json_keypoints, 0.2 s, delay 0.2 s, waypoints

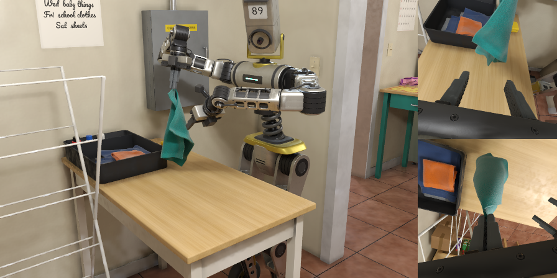R 419 -131 392, 24 4 -97, -49 87 -8, 2. L 434 48 268, -6 -78 -62, -100 8 0, 60. Base. Camera 1256 1225 631, -57 -77 -28, -80 60 -1
{"right": {"points": [390.6, -136.6, 508.3, 424.7, -141.1, 392.8, 413.7, -121.7, 391.0]}, "left": {"points": [440.7, 142.5, 342.4, 393.6, 51.4, 268.2, 473.8, 45.2, 268.5]}, "base": [0.0, 0.0, 0.000]}

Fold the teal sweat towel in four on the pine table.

{"right": {"points": [390.6, -136.5, 508.5, 424.1, -140.1, 392.8, 414.2, -122.8, 391.2]}, "left": {"points": [440.6, 142.5, 342.4, 393.5, 51.4, 268.2, 473.7, 45.2, 268.5]}}
